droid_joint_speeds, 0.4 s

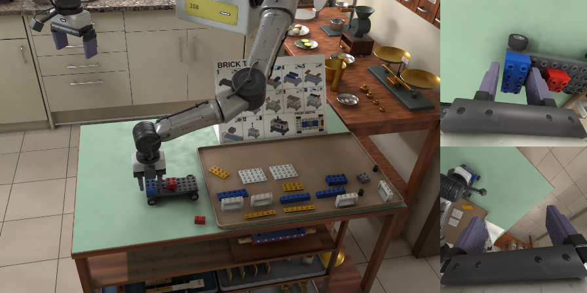R joints 99 28 -88 82 97 -98 54, 593 -139 437, 0 0 -100, 0 -100 0, 94. L joints 60 12 -82 56 65 -75 -95, 606 87 52, 0 0 -100, -64 77 0, 44. Torso joints 468. Base. Camera 1385 711 958, -71 -36 -61, -47 88 4

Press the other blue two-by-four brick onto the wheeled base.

[0.00, 0.00, 0.00, 0.00, 0.00, 0.00, 0.00, 0.00, 0.02, 0.04, 0.01, 0.10, 0.00, -0.05, 0.04, 0.50, 0.000, 0.000, 0.000, 0.000]
